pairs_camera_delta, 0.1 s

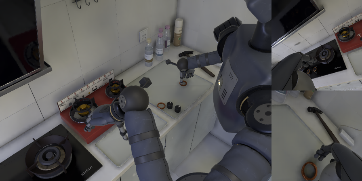R 317 -72 1528, 3 74 68, 51 -59 62, 58, tips 15 10 124, 24 83 125, 6 84 125, -10 40 67, -21 39 60. L -84 126 741, 2 74 67, 88 31 -37, 96, tips 15 12 123, 21 -106 124, 4 -106 125, -13 -107 122, -28 -104 102. Base. Camera 1026, -3 -74 -67

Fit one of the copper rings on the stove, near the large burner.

R: position x=+0 y=+1 z=+1 rotation rx=-0.1 ry=-0.2 rz=+0.1 grip=+1 thumb thumb_x=+0 thumb_y=+0 thumb_z=+0 index index_x=+0 index_y=+0 index_z=+0 middle middle_x=+0 middle_y=+0 middle_z=+0 ring ring_x=+0 ring_y=+0 ring_z=+0 little little_x=-1 little_y=+0 little_z=+0 | L: position x=+0 y=+0 z=+0 | base forward=+0 left=+0 turn_left=+0.0
